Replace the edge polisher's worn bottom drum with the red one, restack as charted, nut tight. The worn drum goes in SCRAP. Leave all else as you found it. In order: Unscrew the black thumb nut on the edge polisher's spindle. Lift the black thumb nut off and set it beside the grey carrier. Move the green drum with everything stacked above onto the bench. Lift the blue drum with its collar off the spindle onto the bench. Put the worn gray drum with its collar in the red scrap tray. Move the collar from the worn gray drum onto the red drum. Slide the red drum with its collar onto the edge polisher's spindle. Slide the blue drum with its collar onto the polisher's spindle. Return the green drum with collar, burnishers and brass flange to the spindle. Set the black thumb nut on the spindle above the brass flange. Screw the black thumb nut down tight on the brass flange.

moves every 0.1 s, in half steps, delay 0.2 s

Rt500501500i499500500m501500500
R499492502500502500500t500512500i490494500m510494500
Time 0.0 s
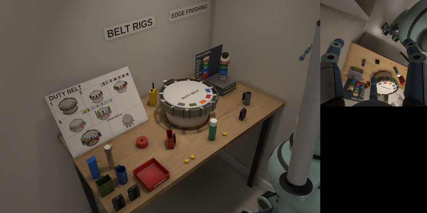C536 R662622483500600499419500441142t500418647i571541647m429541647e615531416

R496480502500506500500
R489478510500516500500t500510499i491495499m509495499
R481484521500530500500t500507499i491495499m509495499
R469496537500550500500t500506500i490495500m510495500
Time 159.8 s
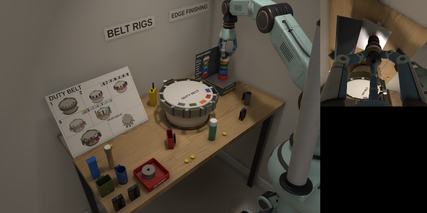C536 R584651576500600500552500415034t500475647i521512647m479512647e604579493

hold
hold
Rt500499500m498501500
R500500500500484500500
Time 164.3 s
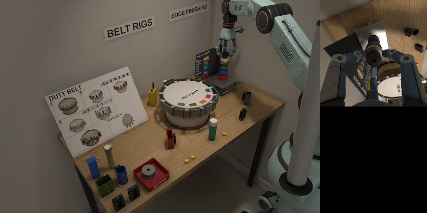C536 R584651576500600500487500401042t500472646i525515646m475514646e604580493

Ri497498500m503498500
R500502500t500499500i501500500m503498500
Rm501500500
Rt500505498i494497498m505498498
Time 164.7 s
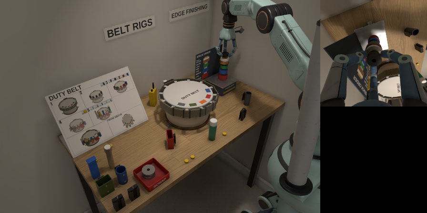C536 R584651576500600500487500401036t500474646i524514647m478512646e604580493

Rt500510497i488493496m510494496
Ri489494496m509495496
R500500500500516500500t500509497i489493495m511494495
R500500500500558500500
R500500500500592500500m510494496
R501500498500602500500i487494495
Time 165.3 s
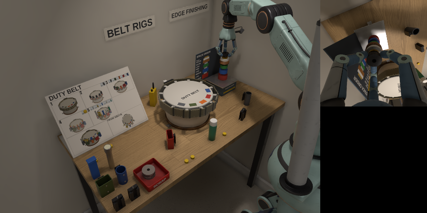C536 R584651576500600500476500403033t500476646i523513646m480512646e604580493

R501500498499606502500t500510496i486493494m512492495
R500500500499606502500t500512495i484492493m513491493
R500500500500606500500t500513495i484492493m514491493
R498500499500604500500
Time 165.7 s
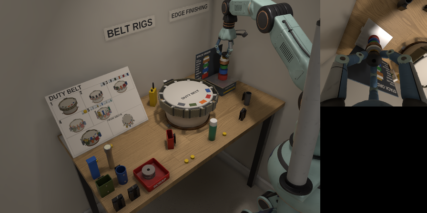C536 R584651576500600500410500456033t500476646i522512646m480512646e604579493

R498500499499604502500
R498500499499604502500
R498500499499608502500
R498500499499606502500
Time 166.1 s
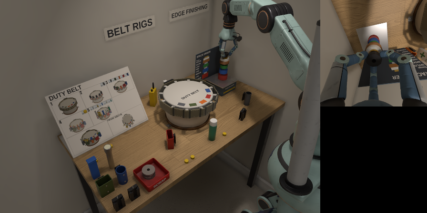C536 R584651576500600500406500534032t500476646i522512646m480511646e604579493

R497500501500604500500
R497500501500606500500
R497500501499606502500
R497500501499604502500
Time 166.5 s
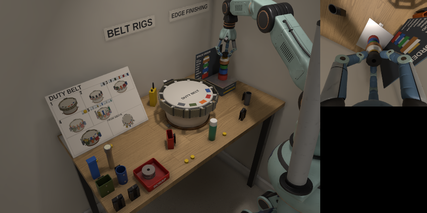C536 R584651576500600500450500587032t500476646i522512646m480511646e604579492

R497500501500606500500
R497500501500606500500
R496500502500604500500
R496500502500606500500
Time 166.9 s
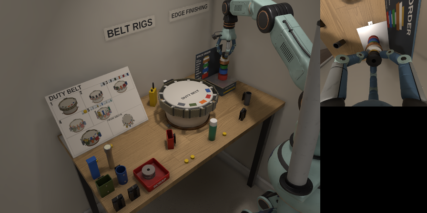C536 R584651576500600500527500596032t500476646i522513646m480511646e604579493

R497500501502606501500
R499500502502606501500
R498500503500606500500
R498500503500606500500
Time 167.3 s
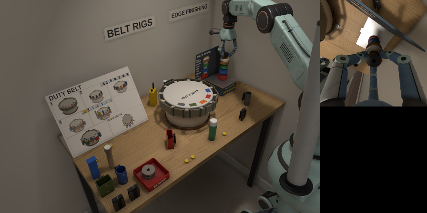C536 R584651576500600500592500539032t500476646i521513646m479512646e604579492

R499500502500606500500
R501500503500604500500
R501500503500606500500
R500500500500604500500
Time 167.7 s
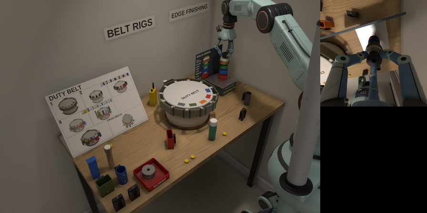C536 R584651576500600500595499470032t500477646i521513646m479512646e604579493

R500500500500590500500
R500500500500548500500
Rt500509496i489493495m511494495
Rt500508497i490493496m510494496
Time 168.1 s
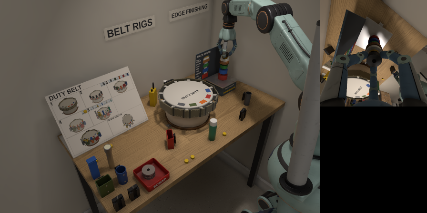C536 R584652576500600500553500415032t500477646i522513646m479512646e604579493

R502500501500500500500
Rt500505498i493496498m506496498
Rt500501500i499499500m501499500
R500500500t500498500i501501500m499501500
Rt500496500i503502500m497502500
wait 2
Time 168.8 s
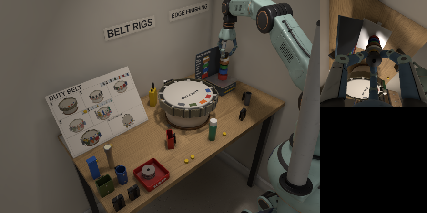C536 R584651576500600500553500415037t500474646i524514647m478513646e604579493

Rt500498500m498501500
Rt500498500i501500500m498501500
R500500500500484500500
R500500500500442500500
R500500500500408500500
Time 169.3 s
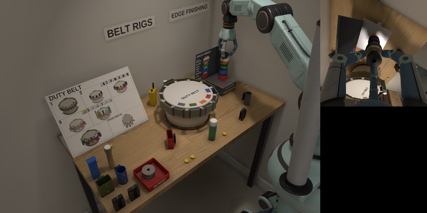C536 R584651576500600500554500416043t500471646i526515647m475515646e604579493

R500500500502396501500m499500500
R500500500502396501500
R500498500500394500500
R499500502501394498500
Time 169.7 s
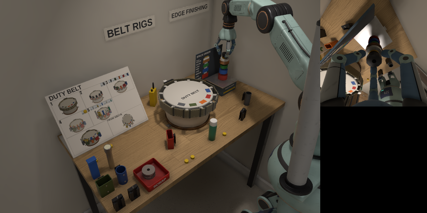C536 R584652576500600500595500467044t500470646i526515647m474515646e604579492

R500500500501394498500
R500500500500394500500
R500500500500394500500
R502500501500394500500
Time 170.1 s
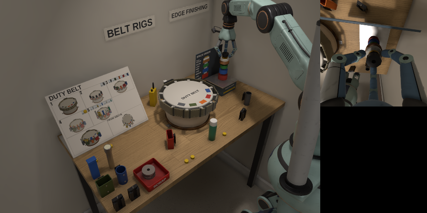C536 R584651576501600500589499545044t500470646i526515647m474515646e604579493

R500500500500394500500
R500500500500394500500
R500500500500396500500
R500500500500394500500
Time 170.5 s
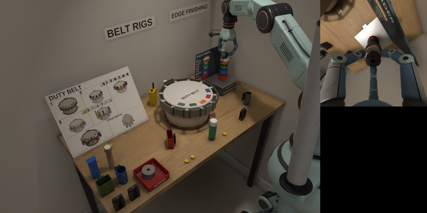C536 R584651576500600500529500596044t500470646i526515647m474515646e604579493

R500500500500394500500
R500500500500394500500
R500500500500394500500
R500500500502396501500
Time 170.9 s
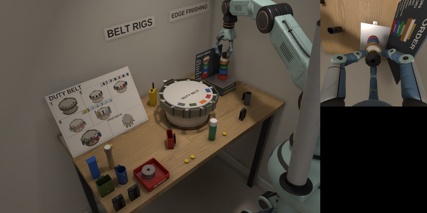C536 R584651576500600500452500588044t500470646i526515647m474515646e604579493

R500500500502396501500
R500500500501396498500
R500500500501394498500
R498500499500394500500
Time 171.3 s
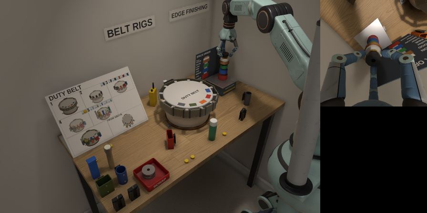C536 R584651576499600500404499527044t500470646i526515647m474515646e604579493

R500500500500394500500
R500502500501396498500
R500500500503396499500
R500500500500396500500
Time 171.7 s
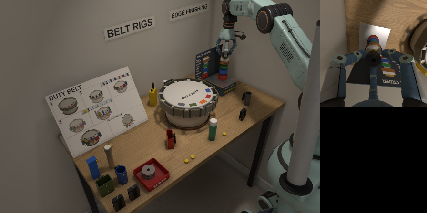C536 R584651576500600500414500449044t500470646i526515647m474515646e604580493

R500500500500394500500
R500500500500412500500
R500498500500452500500
R500500500500486500500
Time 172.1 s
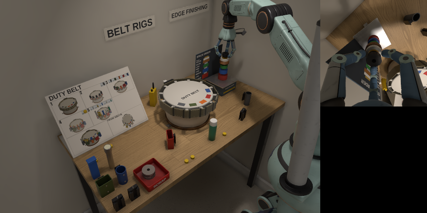C536 R584651576500600500475500403044t500470646i526515647m474515646e604580493

hold
hold
Rt500504500i496498500m504498500
hold
Rt500504500i496498500m504498500
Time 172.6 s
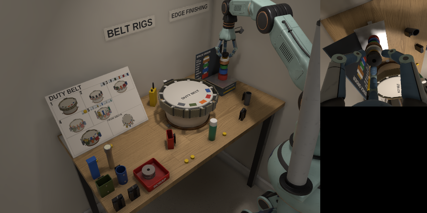C536 R584651576500600500488500401044t500470646i526515647m474515646e604580493

Rt500504500i496497500m504498500
Rt500504500i500500499m504498500
Rt500504500m504498500
Rt500502499i496497498m503499499
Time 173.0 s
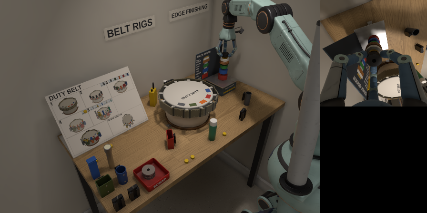C536 R584651576500600500487500401035t500475647i523513647m478512647e604580493

Rt500506497i488493496m508495496
Rt500508496i485492495m511493494
Ri487493495
R500500500500516500500t500508497
R500500500500558500500
R500500500500592500500
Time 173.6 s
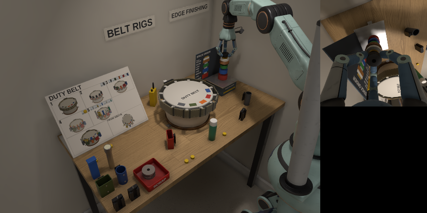C536 R584651576500600500483500402032t500476646i522512646m480512646e604580493

R500500500500604500500t500509497i487493495m511494495
R500500500500606500500t500510496i485492494m513493494
R500500500500604500500t500512495i484492493m514492493
R500500500499604502500i483492493m515491493
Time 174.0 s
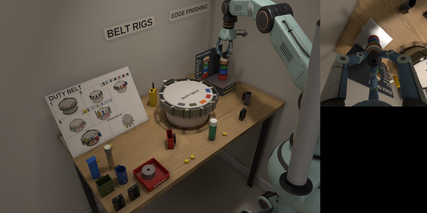C536 R584652576500600500421500439032t500476646i522512646m480512646e604579493

R500500500499606502500
R498500499500608500500
R498500499500606500500
R498500499499606502500
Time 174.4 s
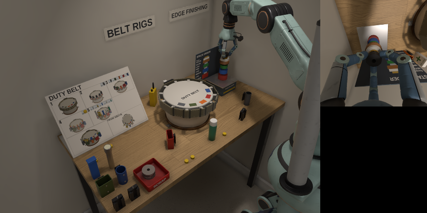C536 R584652576500600500401500514031t500476646i521512646m480511646e604579493

R500500500499606502500
R497500501500606500500
R497500501500606500500
R497500501499606502500
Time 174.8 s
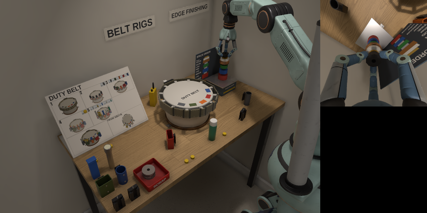C536 R584652576500600500441500581031t500476646i521512646m480511646e604579492

R497500501499604502500
R497500501500604500500
R497500501500606500500
R497500501500606500500
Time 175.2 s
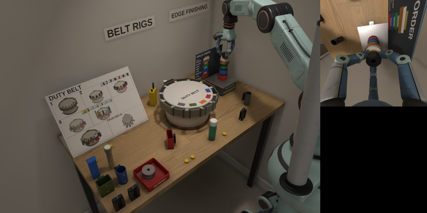C536 R584652576500600500517500598031t500476646i521512646m479511646e604579492

R499500502499604502500
R499500502499606502500
R499500502500608500500
R497500501500606500500t500513495i485491493m517492492
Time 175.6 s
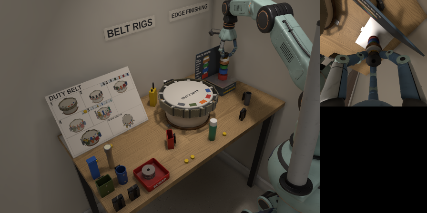C536 R584652576500600500583500556031t500476646i520512646m479511646e604579493

R497500501500606500500
R499500502500604500500
R499500502500606500500
R499500502500606500500
